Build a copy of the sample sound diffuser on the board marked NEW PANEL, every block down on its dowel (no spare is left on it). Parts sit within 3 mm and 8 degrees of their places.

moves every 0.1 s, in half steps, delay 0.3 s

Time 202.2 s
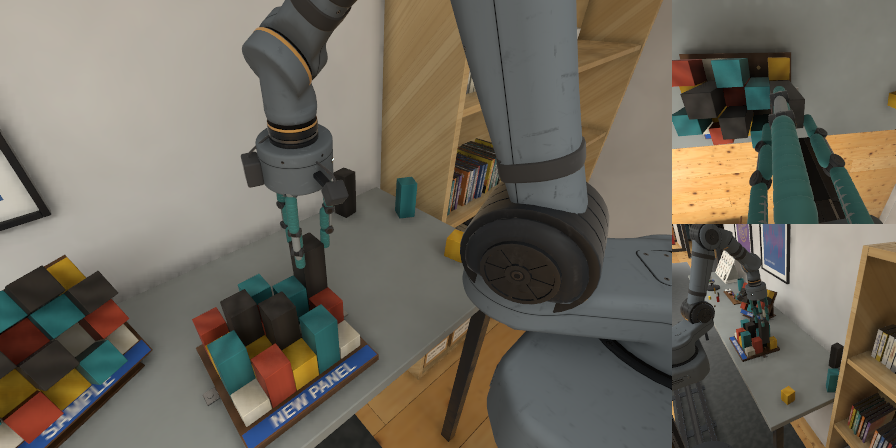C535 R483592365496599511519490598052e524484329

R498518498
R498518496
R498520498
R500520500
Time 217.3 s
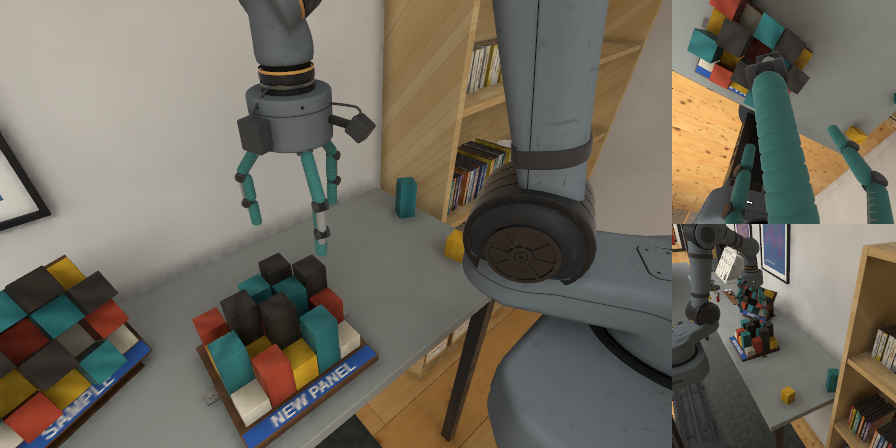C535 R486574357498600501461498592128e534481328

hold
R500500500
hold
hold
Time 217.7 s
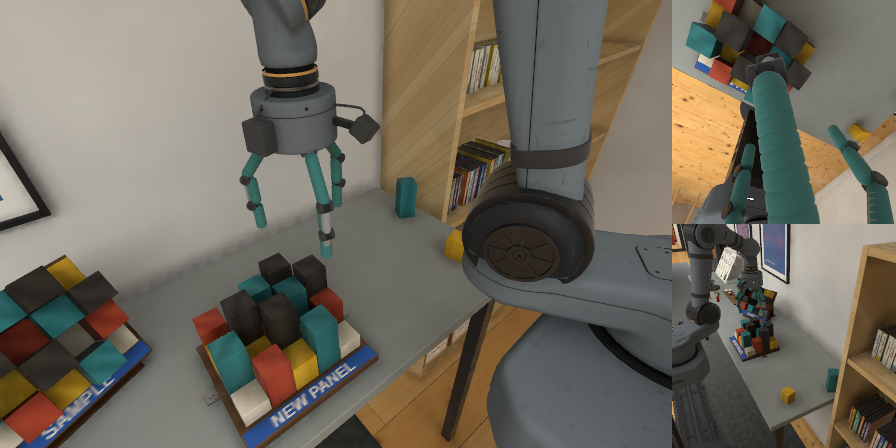C535 R486575357500600500461500592128e534481328

hold
hold
hold
hold
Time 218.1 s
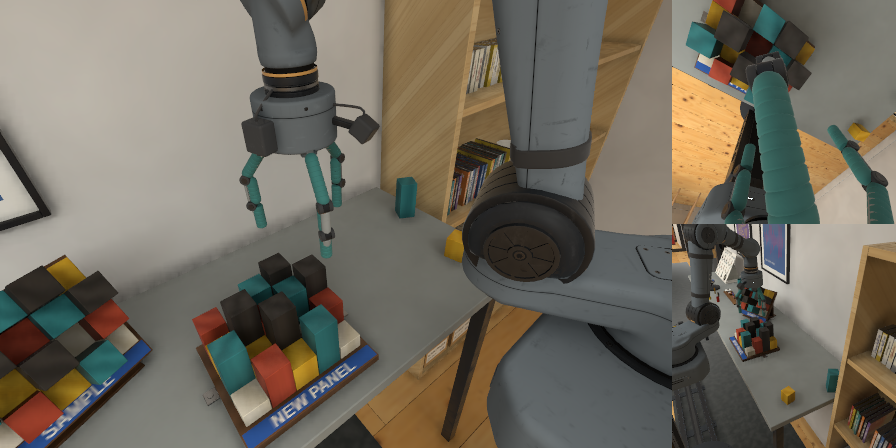C535 R486575357500600500461500592128e534481328

hold
hold
hold
hold
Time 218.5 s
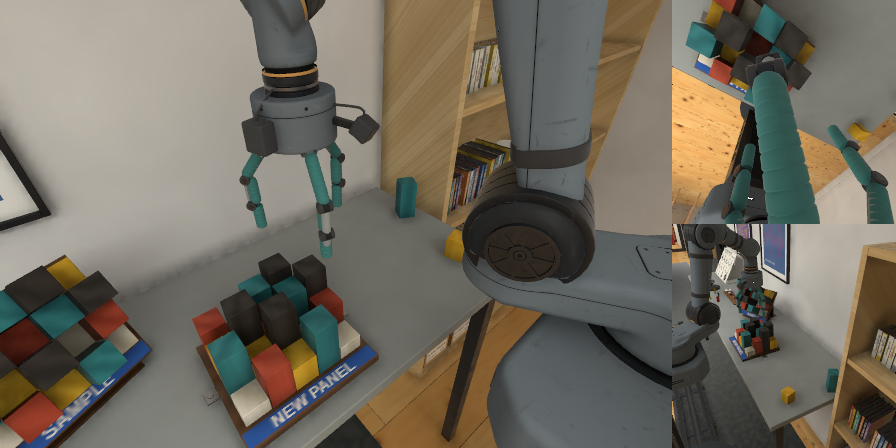C535 R486575357500600500461500592128e534481328

done
